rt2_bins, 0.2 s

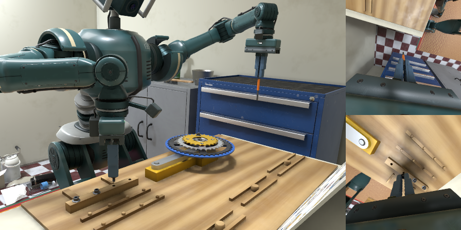R 404 -295 61, 0 0 -100, 78 -63 0, 8. L 408 346 233, 0 0 -100, -100 -3 0, 4. Base. Camera 875 -647 321, -64 73 -23, 75 67 4

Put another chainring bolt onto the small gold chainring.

0 129 135 152 128 128 209 255 128 128 128 128 128 128 254 128 128 128
